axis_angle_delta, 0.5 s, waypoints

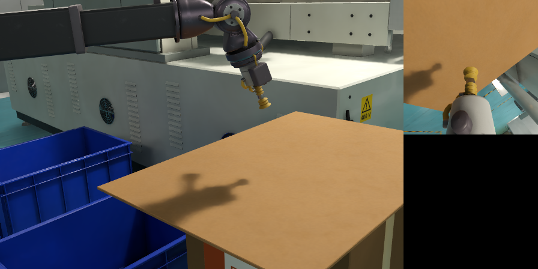R 751 -451 756, 29 -19 -94, 90 -28 34, 40. Camera 81 -1019 988, 63 71 -31, 74 -67 -5

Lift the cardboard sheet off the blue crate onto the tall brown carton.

done
